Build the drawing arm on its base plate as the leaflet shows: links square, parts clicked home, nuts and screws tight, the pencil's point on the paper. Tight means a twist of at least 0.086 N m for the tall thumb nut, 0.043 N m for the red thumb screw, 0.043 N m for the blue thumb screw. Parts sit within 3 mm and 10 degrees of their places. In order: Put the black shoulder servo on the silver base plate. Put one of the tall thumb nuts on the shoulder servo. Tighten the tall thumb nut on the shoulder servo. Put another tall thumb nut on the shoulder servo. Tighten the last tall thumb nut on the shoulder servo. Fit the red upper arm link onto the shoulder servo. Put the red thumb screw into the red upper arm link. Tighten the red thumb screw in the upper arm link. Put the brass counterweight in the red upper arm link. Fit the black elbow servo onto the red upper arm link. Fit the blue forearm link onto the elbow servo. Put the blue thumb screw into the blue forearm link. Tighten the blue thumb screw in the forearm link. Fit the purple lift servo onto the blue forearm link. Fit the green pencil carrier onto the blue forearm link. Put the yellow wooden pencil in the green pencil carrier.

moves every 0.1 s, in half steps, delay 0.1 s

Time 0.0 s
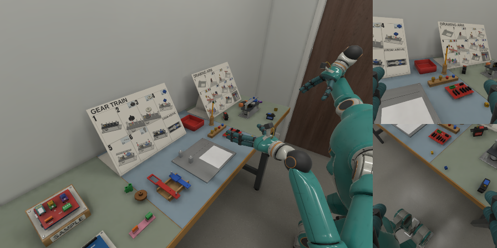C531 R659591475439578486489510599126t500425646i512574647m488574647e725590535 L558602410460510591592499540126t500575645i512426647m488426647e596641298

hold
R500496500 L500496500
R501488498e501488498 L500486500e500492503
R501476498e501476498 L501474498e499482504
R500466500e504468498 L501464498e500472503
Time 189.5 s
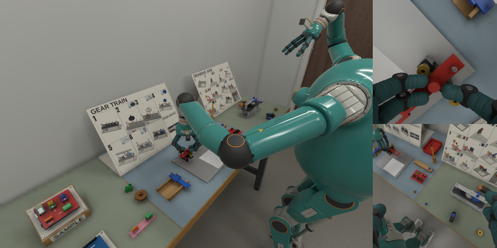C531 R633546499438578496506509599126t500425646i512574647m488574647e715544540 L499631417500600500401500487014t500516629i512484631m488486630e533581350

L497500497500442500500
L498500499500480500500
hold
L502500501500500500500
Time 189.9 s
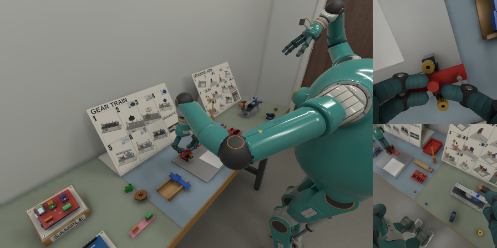C531 R633546499438578496506509599126t500425646i512574647m488574647e715544540 L498631416500600500412500453014t500516629i512485631m488485630e533582351

hold
hold
Lt500496500i500504500m500504500
L500502500500502500500t500495500i500505500m500505500
Li500505500m500505500
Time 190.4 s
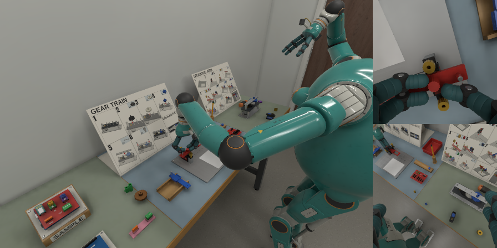C531 R633546499438578496506509599126t500425646i512574647m488574647e715544540 L499631416500600500412500453013t500515629i512485631m488486631e533582351

L500500500500502500500t500496500i500500499m500505500
L500500500500504500500t500502500m500505500
L500500500500510500500m500505500
L502500501500546500500t500499498i500502499m500501499
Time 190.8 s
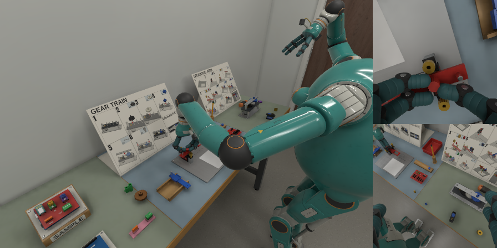C531 R633546499438578496506509599126t500425646i512574647m488574647e715544540 L499631417500600500410500456006t500512630i512487630m488493631e533582351

L504500501500588500500t500494497i500506498m500502498
L506500500503606500500t500490495i500508497m500504496
L504500498503608500500t500490494i500509496m500505496
L505500497500610500500
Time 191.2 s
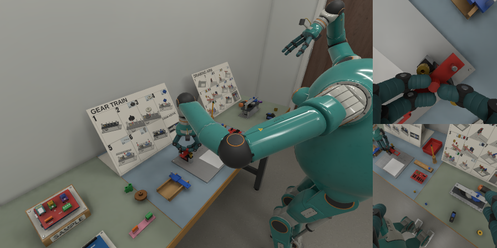C531 R633546499438578496506509599126t500425646i512574647m488574647e715544540 L499631417500600500400500508003t500511629i512487630m488495629e533580350

L507500495500610500500i500510495m500503499
L505500494500608500500t500490494
L504500493500608500500
L502500491501608498500
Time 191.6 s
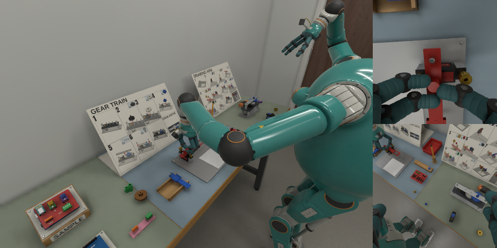C531 R633546499438578496506509599126t500425646i512574647m488574647e715544540 L500631417500600500439500579000t500511629i512487631m488499626e532577349

L502502491501602498500
L501502493500564500500
hold
hold
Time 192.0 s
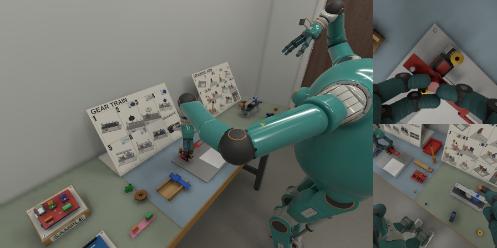C531 R633546499438578496506509599126t500425646i512574647m488574647e715544540 L501631416500600500504500600000t500511629i512487631m488499627e532575348

hold
L498500496500478500500t500495497i500505498e503508500
L498500496500452500500t500501500i500501500
L498500499497426500500t500502500i500498500m500498500
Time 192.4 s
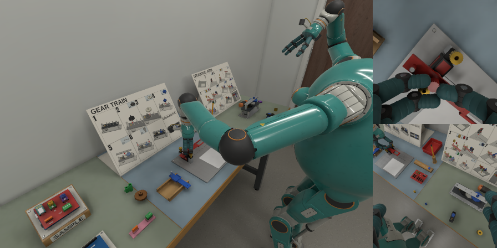C531 R633546499438578496506510599126t500425646i512574647m488574647e715544540 L501631416500600500498500600000t500511629i512487631m488499627e533576348

L497502500497408500500t500503500i500496500m500497500
L496500502500400500500t500503499i500495500m500495500
L496500502500398500500t500503499m500495500
L496502502499398502500t500503499i500501500
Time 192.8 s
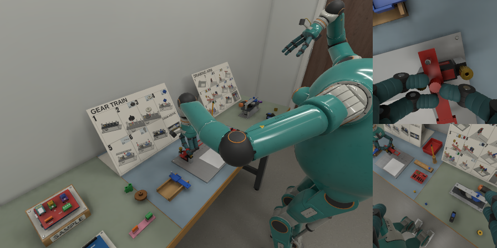C531 R633546499438578496506510599126t500425646i512574647m488574647e715544540 L500631416500600500439500580007t500514630i512484631m488497626e533577349

L496500505499400502500t500502500
L495500503500400500500t500500501i500502500m500493503
L494500500500400500500m500493503
L496500499500400500500m500493503
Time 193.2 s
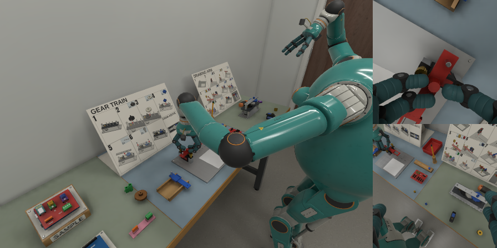C531 R633546499438578496506509599126t500425646i512574647m488574647e715544540 L499631417500600500400500506012t500517629i512485631m488491628e533580350

L496500499500406500500m500496502e500516506
L497500500498442499500
hold
hold
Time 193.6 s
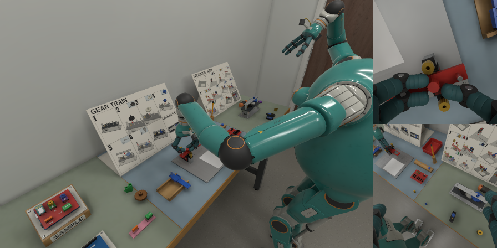C531 R633547499438578496506510599126t500425646i512574647m488574647e715545540 L499631416500600500411500454013t500516630i512485631m488486630e533582351

L501502498499500502500
hold
L500500500500500500500
Lt500495500i500504500m500504501
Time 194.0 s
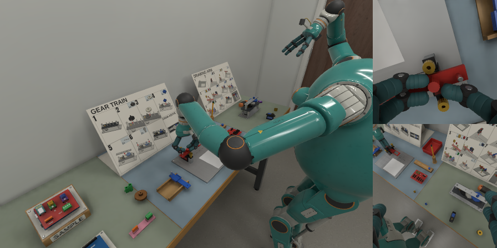C531 R633546499438578496506509599126t500425646i512574647m488574647e715544540 L499631416500600500412500453014t500516630i512485631m488486630e533582351

Lt500494500i500505500
L500500500500502500500i500505500m500505500
Lt500496500i500500499m500506500
L500502500500502500500t500501499m500506499
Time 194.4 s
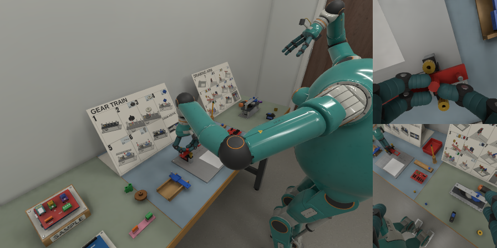C531 R633546499438578496506509599126t500425646i512574647m488574647e715544540 L499631417500600500411500454006t500511630i512487632m488490631e533582351

L500502500500504500500t500500499i500502499m500503500
L500502500500510500500t500497497i500505498m500501498
L502500501500548500500t500493496i500508497m500503497
L504500501501588498500t500495497i500506498m500502498
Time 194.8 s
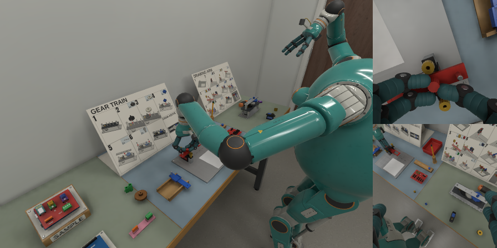C531 R633546499438578496506509599126t500425646i512574647m488574647e715544540 L499631417500600500405500469003t500511629i512487631m488495629e533581351

L506500500501604498500t500495497i500507497
L507500498502608501500t500494496m500501499
L505500497502610501500t500493496i500508496m500502499
L504500495501610498500t500492495i500509495
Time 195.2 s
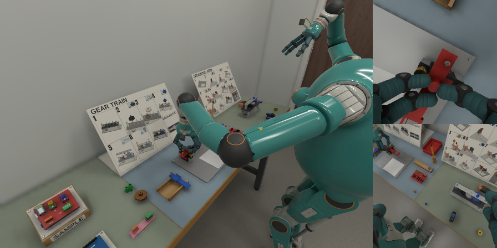C531 R633546499438578496506509599126t500425646i512574647m488574647e715544540 L500631417499600500408499538002t500511629i512487631m488496628e533579350

L505500494501608498500t500491494i500510495m500503498
L504500493500608500500m500502499
L502500491500610500500t500490494i500511495m500502499
L501500490500602500500
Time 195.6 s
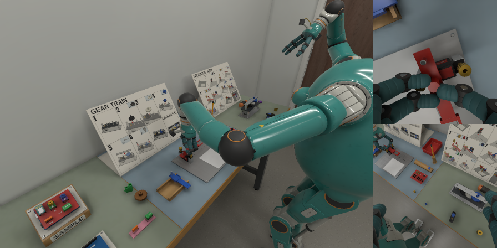C531 R633546499438578496506509599126t500425646i512574647m488574647e715544540 L501631416500600500476500597000t500511629i512487631m488499627e532576348

L499500492500562500500
L500500494500520500500
hold
hold
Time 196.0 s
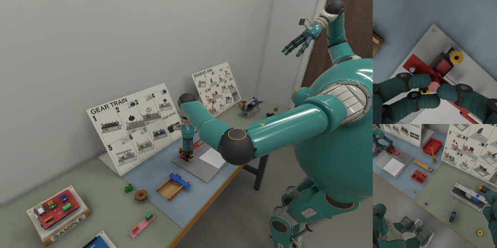C531 R633546499438578496506509599126t500425646i512574647m488574647e715544540 L501631416500600500504500600000t500511630i512488631m488499627e532575348

L498500496500478500500t500495497i500506497
L498500499500452500500t500500499i500501500
L498500499500426500500t500502500i500498500m500498500
L497500500500408500500t500503500i500497500m500497500e502516504
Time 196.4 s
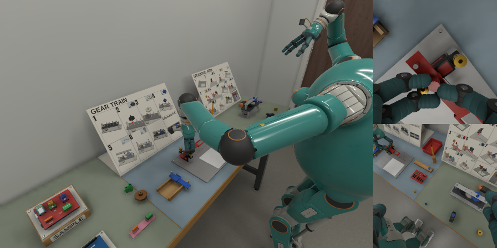C531 R633546499438578496506509599126t500425646i512574647m488574647e715544540 L501631416500600500481500598001t500512630i512488631m488499626e533575348

L496500502497400500500t500503500i500495500m500495501
L496502502497398500500t500504500m500491502
L495500503500398500500t500503499i500499499m500490502
L495500503500400500500i500501499m500492502
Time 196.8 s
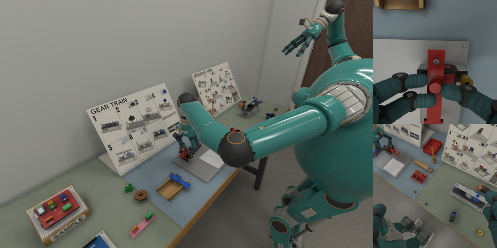C531 R633546499438578496506509599126t500425646i512574647m488574647e715544540 L500631416500600500414500551012t500517630i512483631m488491628e533579349

L496500502499400502500t500500499m500495502
L496500502499400502500t500499500m500497502
L496500502500400500500
L496500499500406500500
